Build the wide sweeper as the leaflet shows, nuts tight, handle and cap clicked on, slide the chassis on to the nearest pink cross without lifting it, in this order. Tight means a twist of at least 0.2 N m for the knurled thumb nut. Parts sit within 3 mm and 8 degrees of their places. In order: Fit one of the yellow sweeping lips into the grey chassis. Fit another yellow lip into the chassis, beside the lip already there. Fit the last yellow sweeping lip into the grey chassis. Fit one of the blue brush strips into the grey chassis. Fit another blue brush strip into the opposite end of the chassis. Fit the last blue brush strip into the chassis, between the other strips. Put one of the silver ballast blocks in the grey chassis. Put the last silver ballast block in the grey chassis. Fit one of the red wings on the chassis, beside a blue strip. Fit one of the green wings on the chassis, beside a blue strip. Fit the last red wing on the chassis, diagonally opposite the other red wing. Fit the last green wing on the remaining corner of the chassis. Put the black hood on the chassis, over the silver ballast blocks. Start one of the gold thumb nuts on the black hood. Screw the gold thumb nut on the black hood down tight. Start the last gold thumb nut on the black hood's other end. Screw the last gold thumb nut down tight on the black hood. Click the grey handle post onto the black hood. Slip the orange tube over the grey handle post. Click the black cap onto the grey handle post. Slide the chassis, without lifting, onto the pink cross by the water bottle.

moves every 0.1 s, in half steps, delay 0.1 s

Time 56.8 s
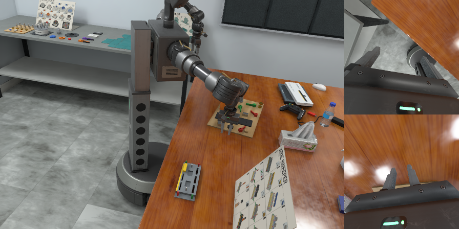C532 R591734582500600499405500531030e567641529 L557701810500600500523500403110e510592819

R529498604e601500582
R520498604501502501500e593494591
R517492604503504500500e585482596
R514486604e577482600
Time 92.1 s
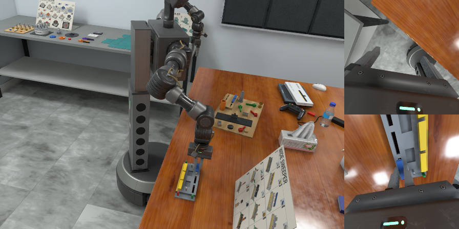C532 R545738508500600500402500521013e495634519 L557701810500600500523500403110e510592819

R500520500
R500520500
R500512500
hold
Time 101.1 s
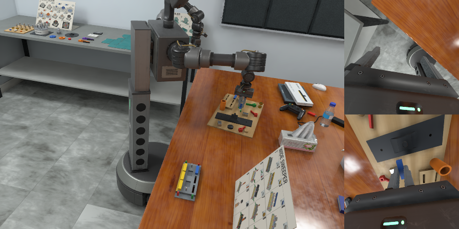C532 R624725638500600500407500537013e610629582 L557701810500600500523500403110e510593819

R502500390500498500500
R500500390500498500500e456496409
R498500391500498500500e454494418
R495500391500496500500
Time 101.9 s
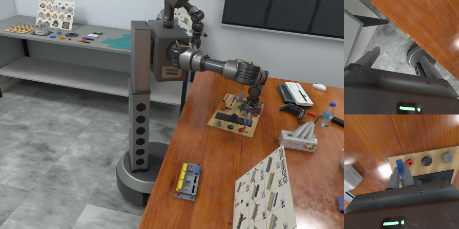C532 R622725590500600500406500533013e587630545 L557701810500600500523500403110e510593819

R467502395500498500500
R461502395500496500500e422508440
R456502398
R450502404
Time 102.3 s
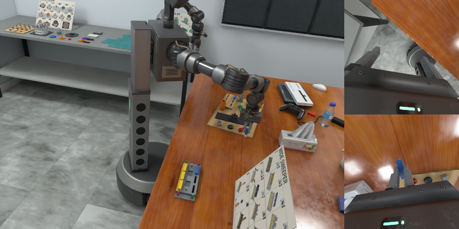C532 R614725568500600501405500531013e569632531 L557701809500600500523500403110e510593819

R443504405497498500500
R439504407499496501500
R435504411
R431506416500498500500
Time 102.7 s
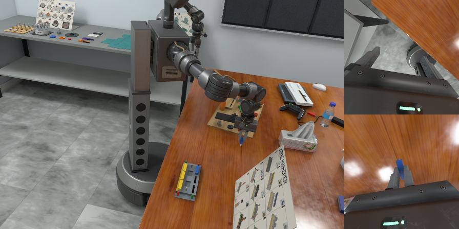C532 R604726550500600500404500530013e554637523 L557701810500600500523500403110e510593819

R428506419e404516476 Le500498500
R430506420499498499500e413496481
R425506419497496500500e413486487
R425506422e421478491
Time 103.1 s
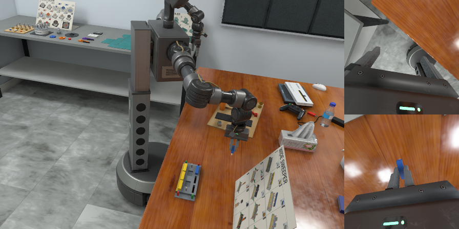C532 R588727532500600500404500528013e533641517 L557701809500600500523500403110e510593819

R424506420500498500500e429464496 Le500498500
R427508420500498500500e439462500
R425508419500496500500e438476502
R425508422
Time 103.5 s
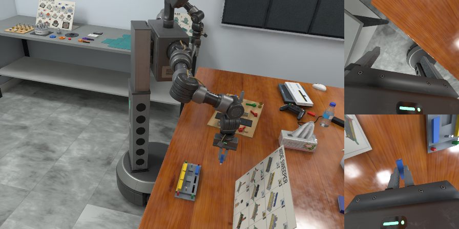C532 R570729512500600500403500526013e514633517 L557701810500600500523500403110e510592819

R423508422
R425508422499498499500
R425510422
R425512422499498501500e475498504
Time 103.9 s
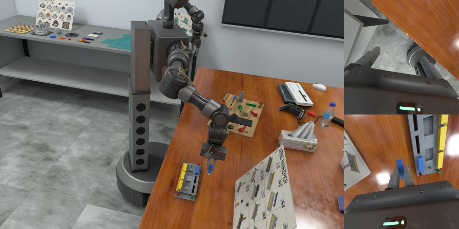C532 R554731495500600500403500524013e505631518 L557701810500600500523500403110e510593819

R431510430499496501500e484500502
R439512437e490504502
R459516456
R480520478
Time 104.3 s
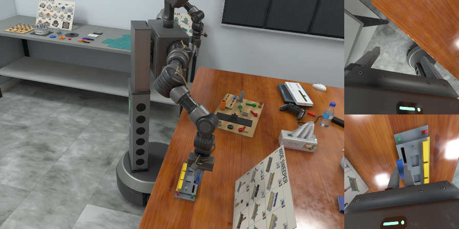C532 R540734481500600500402500522013e503632518 L557701809500600500523500403110e509593819

R491514492
hold
hold
R501498501
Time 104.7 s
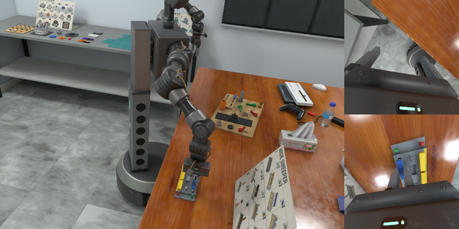C532 R538736479500600500402500522013e503633518 L557701810500600500523500403110e510593819

hold
R501506501
R503512500500498500500
R503516500
R500516500
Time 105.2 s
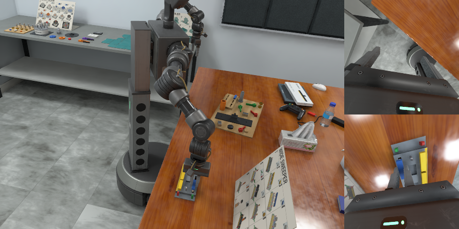C532 R539738479500600500402500521013e505634518 L557701810500600500523500403110e510593819

R500518500
R500518500
R500512500
hold
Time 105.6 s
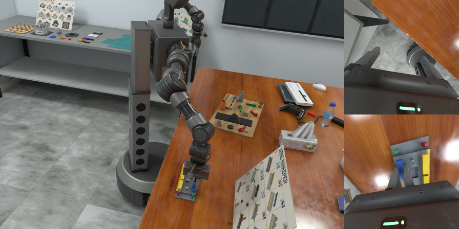C532 R538742479500600500402500521013e506636517 L557701810500600500523500403110e510593819

hold
R500500500
R500500500500500500511
hold
hold
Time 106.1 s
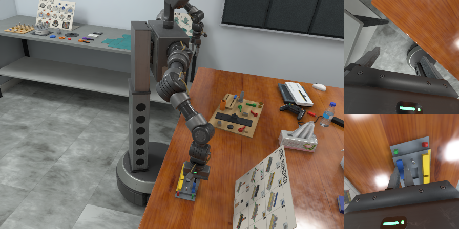C532 R539742479500600500402500521013e506636517 L557701810500600500523500403110e510593819

hold
R500496500
R500484500
R500468503
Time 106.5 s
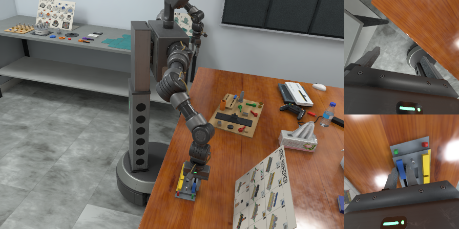C532 R539741479500600500402500521024e505635517 L557701810500600500523500403110e510593819

R502454510
R511448521
R524468545500502500500
R535494568
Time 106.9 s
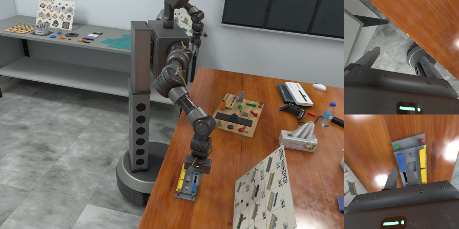C532 R540732482500600499402500521024e501629518 L557701810500600500523500403110e510593819

R544506585500502500500e492508500
R548506592e496512499
R550500596501504499500e507512498
R550494596e514510497
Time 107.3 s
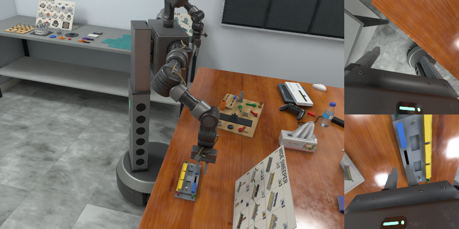C532 R550732501500600499403500523024e501631518 L557701809500600500523500403110e510592819

R550496596e530512495
R551504598501502501500
R549508593501504501500
R549506593
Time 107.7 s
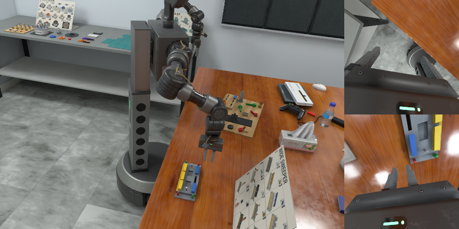C532 R559732519500600499403500525024e506633517 L557701810500600500523500403110e510592819

R550504596
R550502596501502499503
R550502596501504499500
R550500596
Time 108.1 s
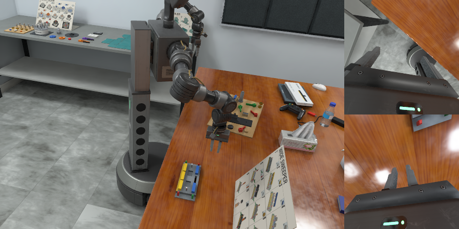C532 R571733542501600499404501527024e526636517 L557701810500600500523500403110e510592819

R550500596501502501500
R550500596501504501500
R550500596
R548500598500502500500
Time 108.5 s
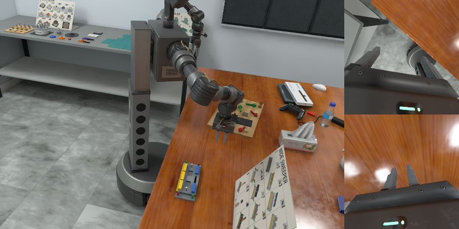C532 R580733560500600500404500529027e544639519 L557701810500600500523500403110e510592819

R545500598500502500500e616516552
R543500598500502500500e614510560
R541498599500502500500e610506567
R537496601500504500500e606496575
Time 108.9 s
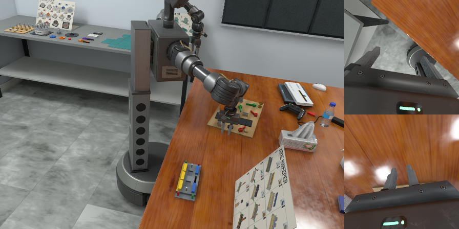C532 R592733584500600499405500531027e574643534 L557701810500600500523500403110e510592819

R534492604e604482587
R533488602500502500500e596468593 Le501500499
R531486601500502500500e585466596 Le501500499
R531484601e574472600
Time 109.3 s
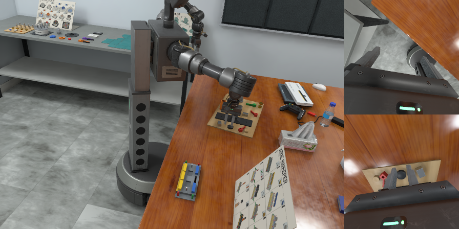C532 R598732603500600499405500532027e591639549 L557701810500600500523500403110e510592819

R530484602501502501500
R530484602501504501500
R530482602e547470605
R530478600501502499500e538460602
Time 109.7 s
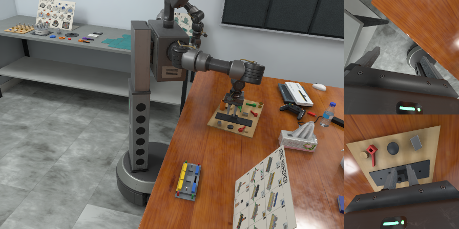C532 R606728628499600500406499535027e608633576 L557701810500600500523500403110e510592819

R531476601
R530478602501502499500
R530486600500504500500
R531492601
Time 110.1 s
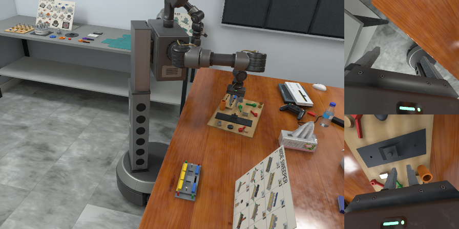C532 R612723650500600500407500536027e613629598 L557701810500600500523500403110e510592819

R531496601500502500500
R531496604e502496600
R530494602501502499500e495492602
R530490602501504499500
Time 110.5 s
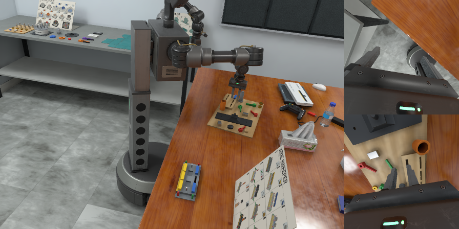C532 R618723669499600499407500538027e614629614 L557701810500600500523500403110e510592819

R530486602
R530488600
R525494587501502499500
R520508569
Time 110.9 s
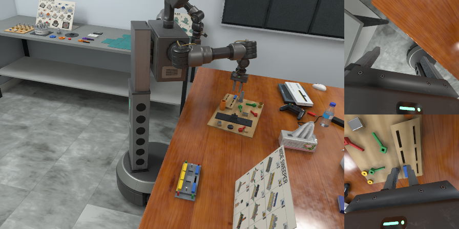C532 R625720691499600500408499540027e611629637 L557701810500600500523500403110e510592819

R514532541
R508550518
R503552503
R500540500
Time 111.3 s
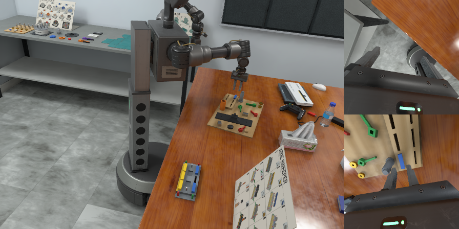C532 R628727702500600500409500540027e607636649 L557701810500600500523500403110e510592819

R501522499
hold
R500500500
hold
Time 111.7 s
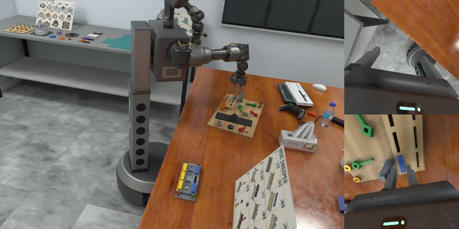C532 R628732702500600500408500540027e606638649 L557701810500600500523500403110e510592819

hold
R499508499
R499518499500502500500
R499526499
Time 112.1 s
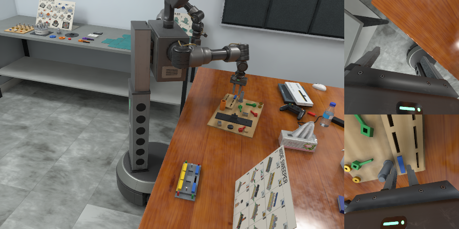C532 R628733702500600500409500540027e606639649 L557701810500600500523500403110e510592819

R499530499
R499528499
R500520500
R500512500
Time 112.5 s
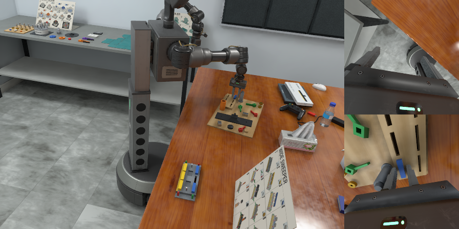C532 R628739702500600500409500541027e606644650 L557701810500600500523500403110e510592819

hold
hold
R500498500500500500473
hold
hold
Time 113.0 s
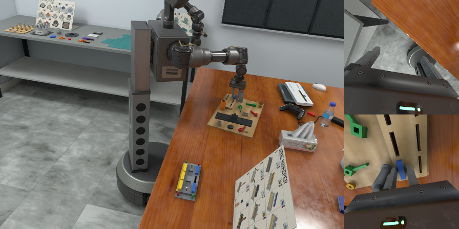C532 R628740702500600500409500541025e606644651 L557701810500600500523500403110e510592819

hold
hold
hold
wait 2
R500484500
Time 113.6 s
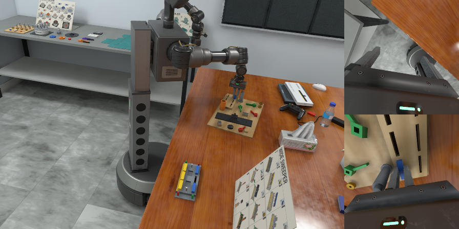C532 R628740702500600500409500541013e606644651 L557701810500600500523500403110e510592819

R499468499e504470496
R497452492
R495448479
R487468452499498501500
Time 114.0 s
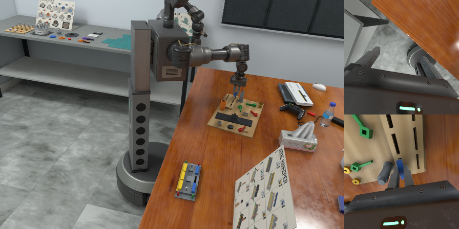C532 R627731700500600500409500541013e608637647 L557701810500600500523500403110e510592819

R479494428
R473506412500498500500
R470504400500498500500e524492399 Le501500499
R469498399500496500500e517490398
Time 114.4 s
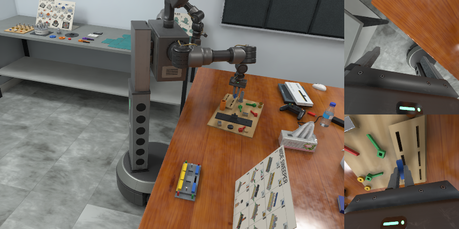C532 R622730682501600500408501540013e613635627 L558701810500600500523500403110e510592819

R469490399e510488399
R469482399500498503500e504482397
R470478398500498503500e497476401
R470478398499496501500
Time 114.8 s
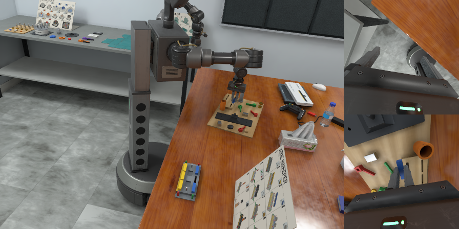C532 R616728663500600501407500538013e614633611 L557701810500600500523500403110e510592819

R470478400
R469484399499498501500
R470490398499498501500
R470500398499496501500
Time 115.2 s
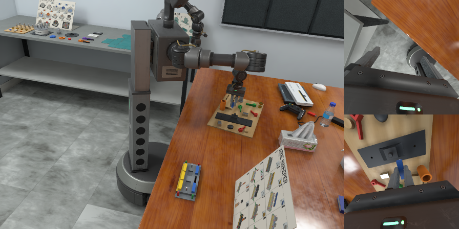C532 R609723638500600500407500536013e610629583 L557701810500600500523500403110e510592819

R469506399
R469510396500498500500e453506401
R469512396500498500500e446508403
R469518399500498500500e441512406
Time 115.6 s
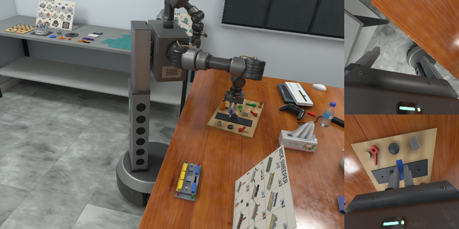C532 R602725616500600500406500534013e600630561 L557701810500600500523500403110e510592819

R469524402499496501500
R469526402
R469522402500498500500
R467516401
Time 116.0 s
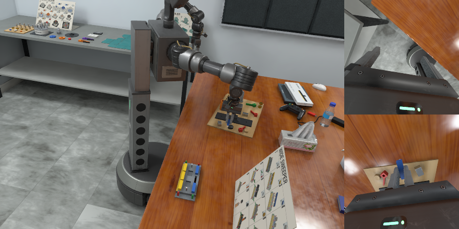C532 R595730595500600500405500531013e584635541 L557701810500600500523500403110e510592819

R463508399499498499500
R459502401499496499500
R456500404
R452500405499498501500
